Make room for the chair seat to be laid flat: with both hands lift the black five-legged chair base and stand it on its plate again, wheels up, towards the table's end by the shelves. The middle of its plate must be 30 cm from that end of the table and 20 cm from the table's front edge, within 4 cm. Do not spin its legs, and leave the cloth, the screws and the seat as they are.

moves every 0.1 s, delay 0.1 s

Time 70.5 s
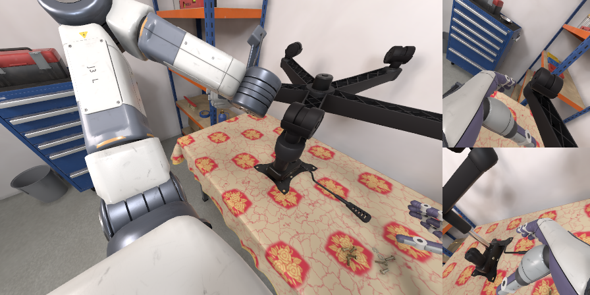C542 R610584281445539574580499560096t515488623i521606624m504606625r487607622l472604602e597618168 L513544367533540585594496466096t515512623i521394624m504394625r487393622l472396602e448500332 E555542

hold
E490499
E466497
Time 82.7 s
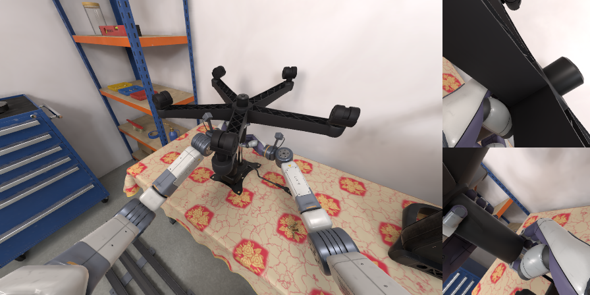C539 R523604391401513511510497599004t513536623i520557623m505552624r487559622l472568609e580613280 L529575390598495520520502402024t511477623i520438624m503438624r488433622l472426609e438611298 E508538

R479454487t506530486m500493496l501496499e518485506 L474457486
R472456485t506528486i500489496m500492496l501495499e517485506 L463460484
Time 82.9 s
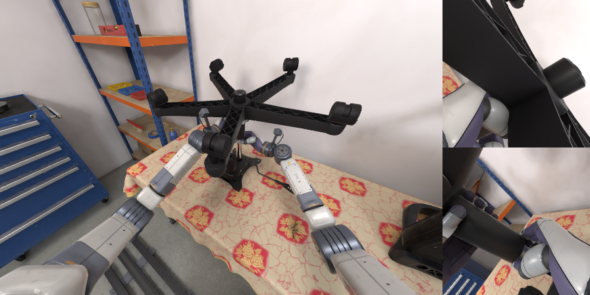C539 R518598390401512510510497599000t513542621i520554622m505550623r488556621l472569610e583611282 L526569389598493519519503402019t512475622i521441624m504441623r488435621l472425609e435610299 E508538

R466464484e513487507 L454468484r500504499l500503500
R460471483t506524488l500497500e504491507 L450474483
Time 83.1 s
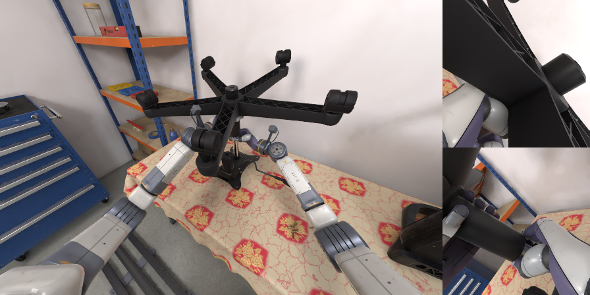C539 R510594388401511510510497599000t513543620i519554622m504549623r488556621l473569609e585609283 L518565387598492519520503402015t513472621i521441624m504443622r488436621l473425609e428609297 E508538

R459478482e496495505 L448478481
R459478482e489498505 L449478479
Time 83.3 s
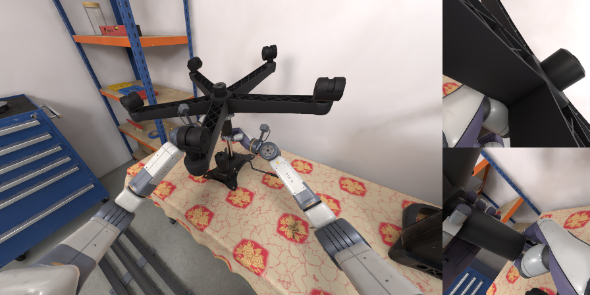C539 R501593384401512510510497599000t513543620i519554622m504549623r488556620l473569609e583609283 L509565384598491520520502402014t513471621i521440624m504443622r488437621l472425609e420609294 E508538

R461478482 L450479479
R465480483 L454481481
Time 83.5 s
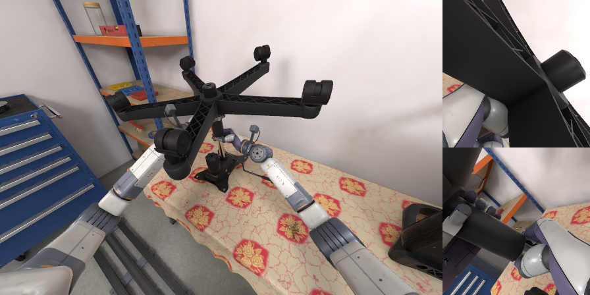C539 R492592382401512510510497599000t513543620i519554622m504550623r488556621l473570610e579610284 L500564381598491520520502402014t513471621i521440624m504443622r488437621l472425609e410607290 E508538

R470481485 L459482484
R477482488 L467482486
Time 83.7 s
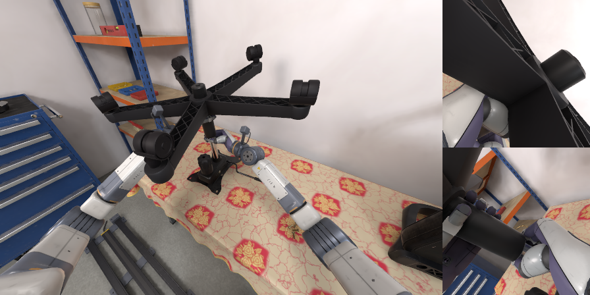C539 R485592379401512510510497599000t513543620i519554622m504549623r488556621l473569610e575612284 L492564378598491520520502402014t513471621i521440624m504443622r488437621l472425609e403604286 E508538

R485482490 L474482488
R493482492 L482482490
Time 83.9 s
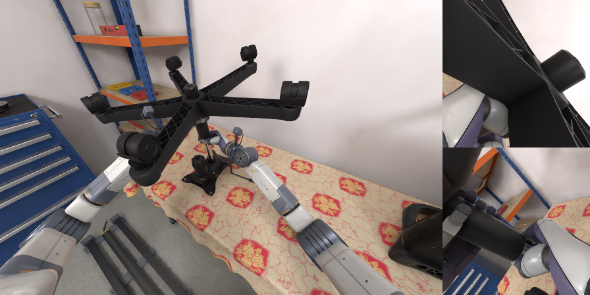C539 R480592378401512510510497599000t513543620i519554622m504549623r488556621l473569610e571613284 L488564377598491520520502402014t513471621i521440624m504443622r488437621l472425609e398602284 E508538

R501482494
hold
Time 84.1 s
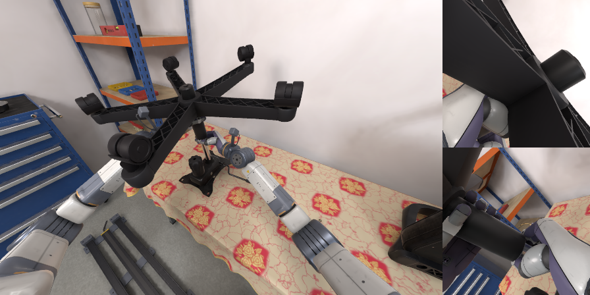C539 R478592377401512510510497599000t513543620i519554622m504549623r488556621l473569610e570613284 L486563377598491519520502402014t513471621i521440624m504443622r488437621l472425609e397601283 E508538

R507482496503500500500
hold
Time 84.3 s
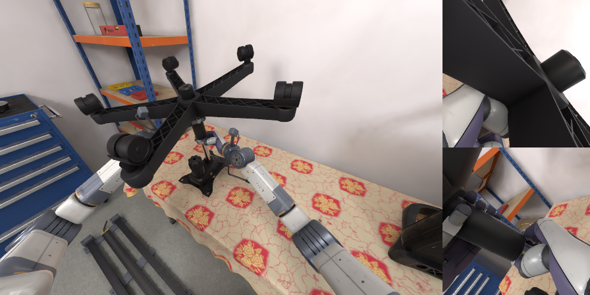C539 R478592377401512510510497599000t513543620i519554622m504549623r488556621l473569610e570613283 L486564376598491519520502402014t513471621i521440624m504443622r488437621l472425609e397601283 E508538

L495482494
hold
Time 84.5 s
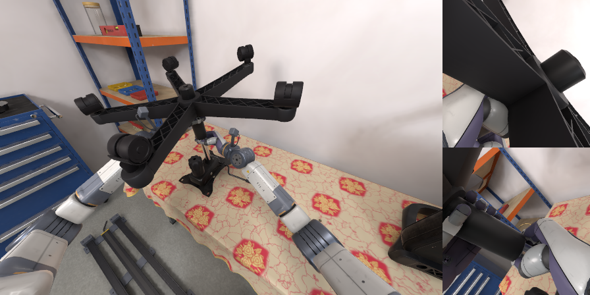C539 R478592377401512510510497599000t513543620i519555622m504549623r488556621l473569610e570613284 L486564376598491519520502402014t513471621i521440624m504443622r488437621l472425609e397601283 E508538

R503482494502501501500 L494482493501499507500
R498482492501501504500 L491483492500500509500
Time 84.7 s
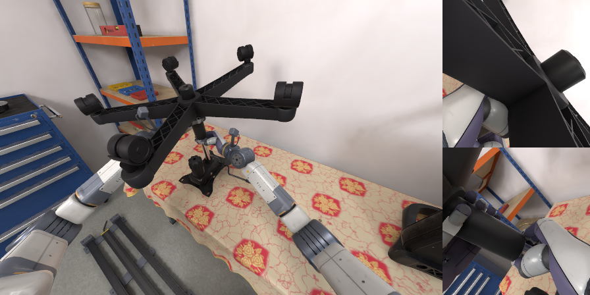C539 R478592377401511511510497599000t513543620i519554622m504549623r488556621l473569610e570613283 L486564376598491520520502402014t513471621i521440624m504443622r488437621l473425609e396601282 E508538

R493483490500500506500 L489483491499500511500
R492483490500500506500 L487483491499500512500
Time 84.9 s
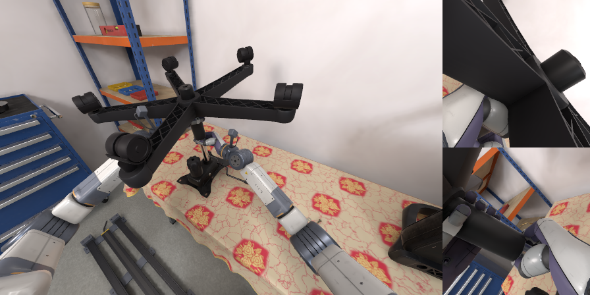C539 R476592376401507510510499599000t513543620i519554622m504549623r488556621l473569610e567614282 L485564376598495519519501402014t513471621i521440624m504443622r488437621l473425609e394598282 E508538

R493482491500500505500 L489482492499500512500
R496482492500501505500 L491482493499499510500
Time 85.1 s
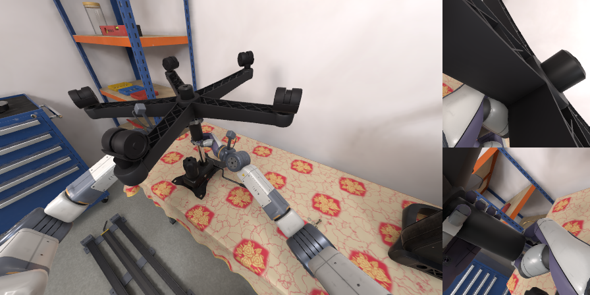C539 R473592375401504510510502599000t513543620i519555622m504549623r488556621l473569610e565616281 L483564375598500519519500402014t513471621i521440624m504443622r488437621l473425609e392596282 E508538

R500482493 L493482493500500509500
R503483494
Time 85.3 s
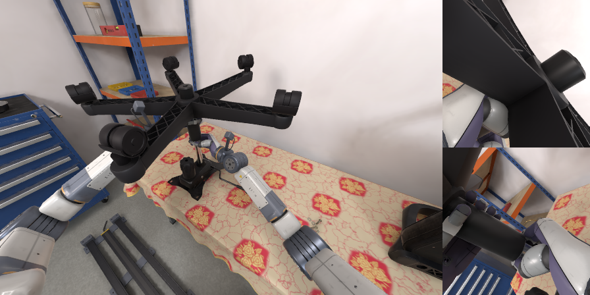C539 R472592374401501510510503599000t513543620i519554622m504549623r488556621l473569610e563617280 L483565375598503519519499402014t513471621i521440624m504443622r488437621l473425609e391594282 E508538

hold
hold
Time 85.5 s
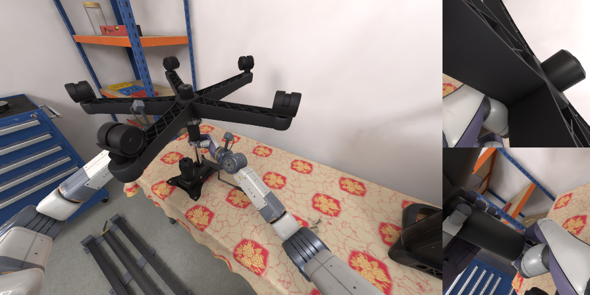C539 R472592374401501511511503599000t513543620i519555622m504550623r488556621l473569610e563617280 L483565375598503519519499402014t513471621i521440624m504443622r488437621l473425609e391594282 E508538

hold
B502504500
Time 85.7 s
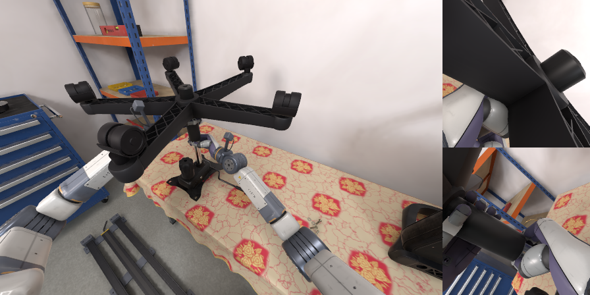C539 R472592374401501511511503599000t513543620i519555622m504550623r488556621l473569610e563617280 L482565375598503519519499402014t513471621i521440624m504443622r488437621l473425609e391594282 E508538

B507515500
R504483497502500500500 B515529500
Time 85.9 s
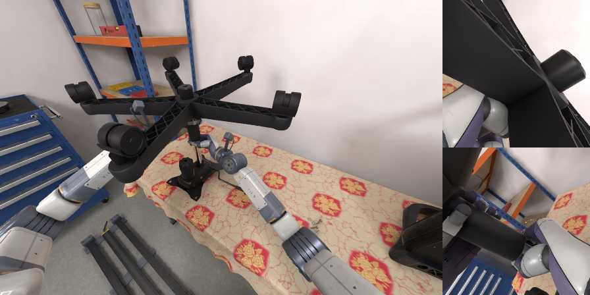C539 R471592375401501511511503599000t513543620i519554622m504549623r488556621l473569610e562617281 L482564375598504519519499402014t513471621i521440624m504443622r488437621l473425609e389594282 E508538

R501484498 B521539500
B522544500
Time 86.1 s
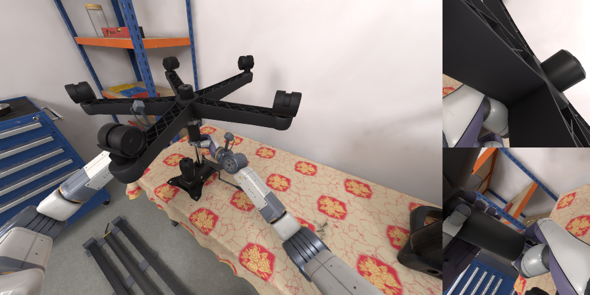C539 R472591374401501510510503599000t513543620i519555622m504550623r488556621l473570610e563617281 L482564375598503519519499402014t513471621i521440624m504443622r488437621l473425609e390594282 E508538

B519540500
B515528500
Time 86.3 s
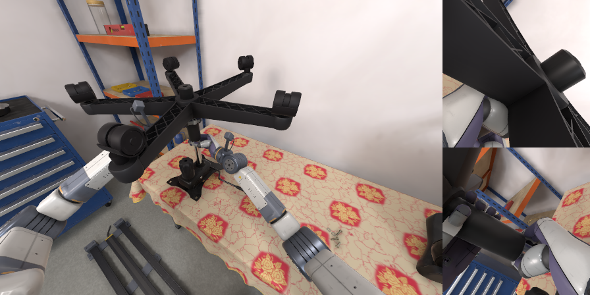C539 R472593374401502510510504599000t513543620i519555622m504550623r488556621l473570610e564616279 L483565375598503519519498402014t513471621i521440624m504443622r488437621l473425609e392594281 E508538

B507512499
hold
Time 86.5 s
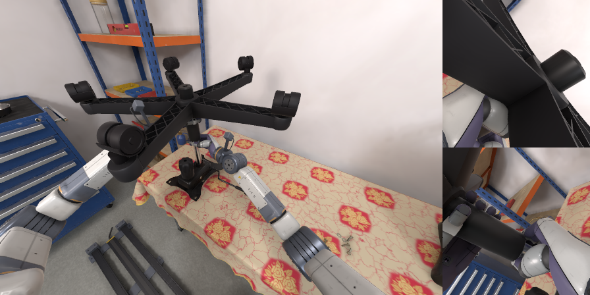C539 R472592374401501510510504599000t513543620i519555622m504550623r488556621l473570610e565616280 L483565375598503519519499402014t513471621i521440624m504443622r488437621l473425609e392593281 E508538

hold
hold
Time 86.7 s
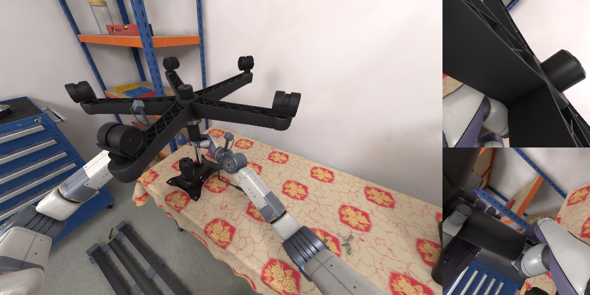C539 R471592374401501510510504599000t513543620i519555622m504550623r488556621l473570610e563617281 L482564375598504519519499402014t513471621i521440624m504443622r488437621l473425609e390594282 E508538

hold
hold
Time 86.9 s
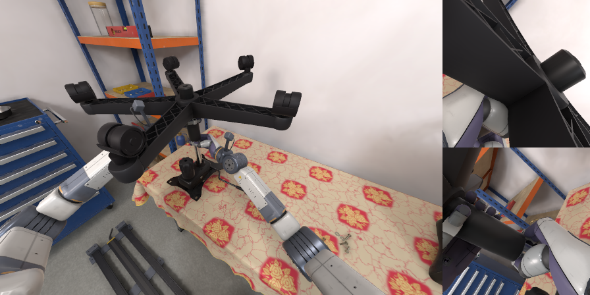C539 R472592374401501510510503599000t513543620i519555622m504550623r488556621l473570610e563617281 L483564375598503519519499402014t513471621i521440624m504443622r488437621l473425609e391594282 E508538

hold
hold
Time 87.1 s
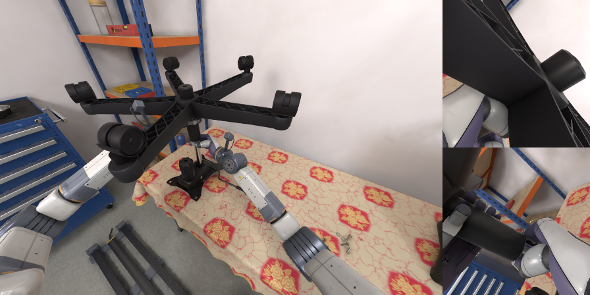C539 R472592374401501510510504599000t513543620i519555622m504550623r488556621l473570610e564617280 L483565375598503519519499402014t513471621i521440624m504443622r488437621l473425609e391594281 E508538

hold
hold
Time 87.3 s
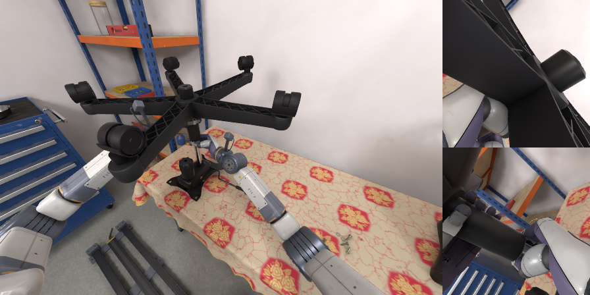C539 R472592374401501510510504599000t513543620i519555622m504550623r488556621l473570610e563617281 L482565375598503519519499402014t513471621i521440624m504443622r488437621l473425609e391594282 E508538

hold
R503496497501500500500 L503496496501500500500
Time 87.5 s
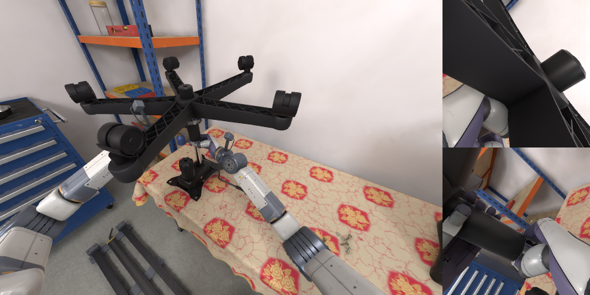C539 R472592374401501510510504599000t513543620i519555622m504550623r488556621l473570610e563617280 L483565375598503519519499402014t513471621i521440624m504443622r488437621l473425609e391594282 E508538

R505500498 L505500497
R507503499 L507504498
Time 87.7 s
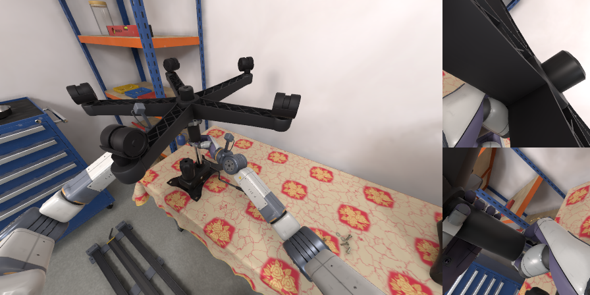C539 R472596375401501510510505599000t513543620i519555622m504550623r488556621l473570610e565617280 L484569375598500519519498402013t511471621i521440624m504444622r488437621l472425609e392597281 E508538

R507497500502500500500 L506498500
R506501498 L505502498
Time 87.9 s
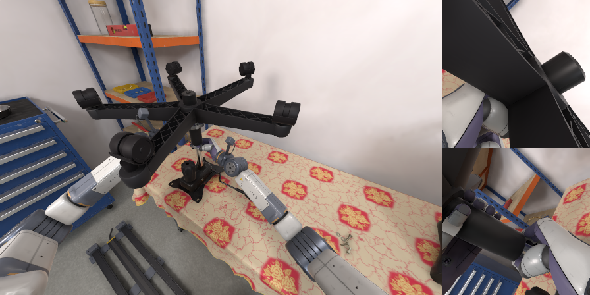C539 R474599376401501510510505599000t513543620i519555622m504550623r488556621l473570610e567616280 L485571376598501519519498402013t511471621i521440624m504444622r488437621l472425609e393598281 E508538

R504502497 L503502497
R502500497 L502500496
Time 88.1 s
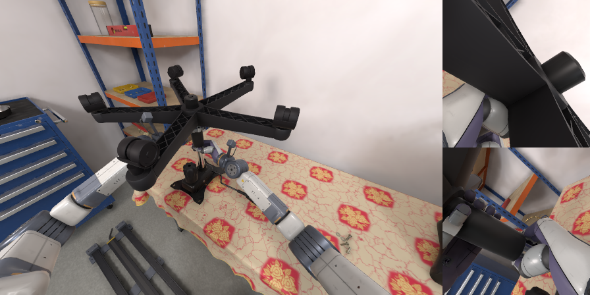C539 R474603376401501510510505599000t513543620i519555622m504550623r488556621l473570610e569616281 L486575377598501519519498402013t511471621i521440624m504444622r488437621l472425609e394600281 E508538

R501497496 L501498495
R499495496 L501496495501500502500
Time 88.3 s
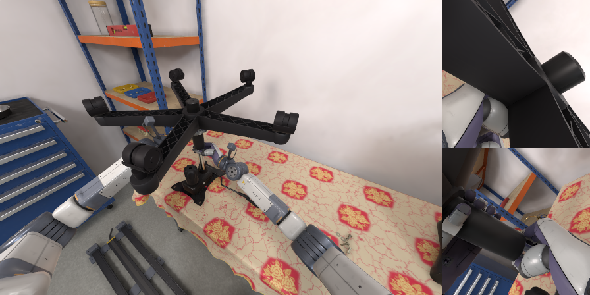C539 R475605376401500510510505599000t513544620i519555622m504550623r488556621l473570610e570615281 L486578377598500519519498402013t512471621i521440624m504444622r488437621l472425609e395601280 E508538

R498497497501500499500 L502498496500501502500
R497502500499500499500 L504503500499501501500
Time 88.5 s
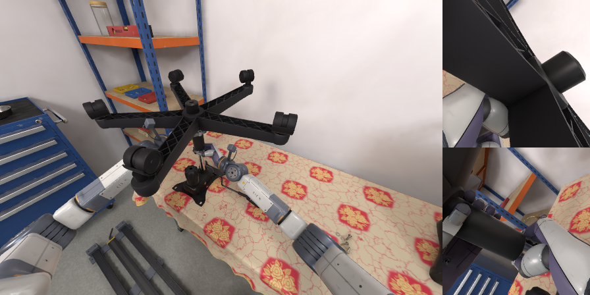C539 R474606377401500511511504599000t514544620i519555622m504550623r488556621l473570610e570615283 L486578377598500519519499402013t512470621i521440624m504444622r488437621l472425609e394601281 E508538

R496507502498499499500 L505508502498501499500t506476492r500503499l500503500
R496508501 L505509501
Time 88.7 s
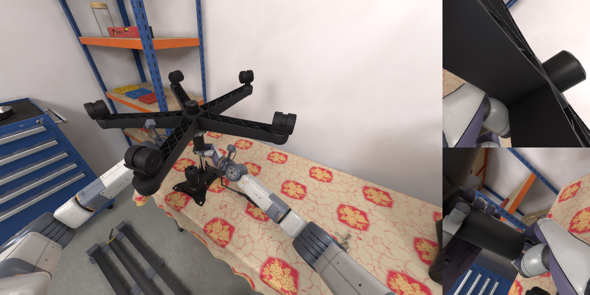C538 R474607378401500510510504599000t515544620i519555622m504549623r488556621l474570609e571613286 L486579379598498519519499402012t513470621i521440624m504444622r488438621l473425609e395601283 E508538

R497507502498500499500
R497507502t503522490i500489496l499497500
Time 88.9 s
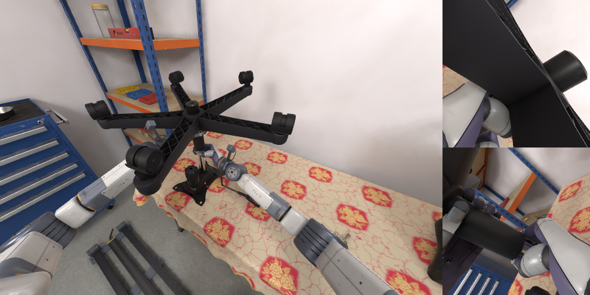C538 R474607378401501510510504599000t516545620i520555622m504549623r488556621l474570609e571613286 L486579379598498519519499402012t514470621i522440624m504444622r488439620l473425609e395601283 E508538

Lt503476492
R498510502t502516493i500491497m500496498l499498500 L505512502t502482495i499512496r500501500l499502500
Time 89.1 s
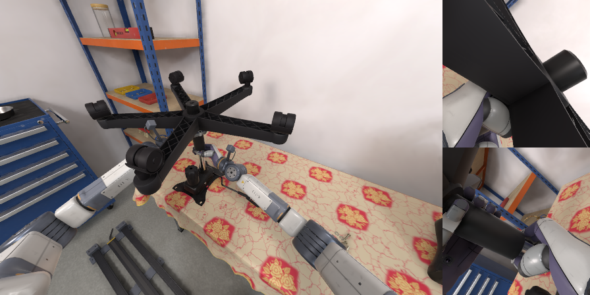C538 R474607378401501511511504599000t515545620i520555623m504549623r488556621l474570609e570613286 L486579379598498519519499402012t514470621i522440624m504444622r488438620l473425609e395601283 E508538

Rt501505498i500497499m500499500r500499500l500499500e498500500 Lt501494499i500504499l500501500
R500509501t500498500i500501500m500501500r500502500l500501500 L504512501t500501500i500499500m500499500r500499500l500499500
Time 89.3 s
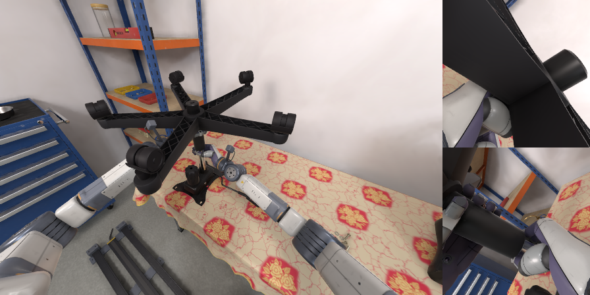C538 R473608378401501510510504599000t516546620i520555623m504549623r488555620l474570609e570613286 L486579379598498519519499402013t515470621i522440624m504444622r488438621l473424609e395601284 E508538

R501507501t500495500i500503500m500504500r500504500l499503500 L504512501t499503500i500497500m500496500r500497500l500497500
Rt500494500i500505500m500506500r500505500l499505500 L502509501t498505500i500495500m500494500r500495500l499495500
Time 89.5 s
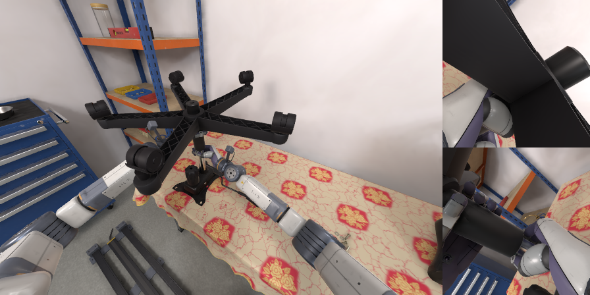C538 R473609378401501510510505599000t516544620i520557623m504550623r488557620l474572609e570613285 L487581379598499519518498402015t515471621i522439624m504443621r488437620l473423609e395601283 E508538

R500502501t499479503i500517501m499519501r500515501l498515500 Lt499521502i500479501m500482502r500485501l498483499
R500501502t499466504i500531502m500531502r500529501l498522497 L499502499t500530504i499469502m500468504r499469501l498476494
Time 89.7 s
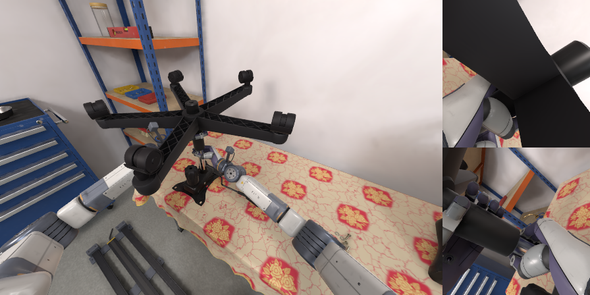C538 R473610378401501510510506599007t515537621i520563623m504557624r488562621l473578610e570613285 L487582379598499518518497402028t514477622i522432625m504436622r488432621l472416609e395601283 E508538

R501501503t500457504i501539502m500536503r500530502l500524494 Lt501532502i499463500m500461504r500464501l500479492
R501501503t500464500i501529500m501535501r499534500 L500502500t501520500r500473500
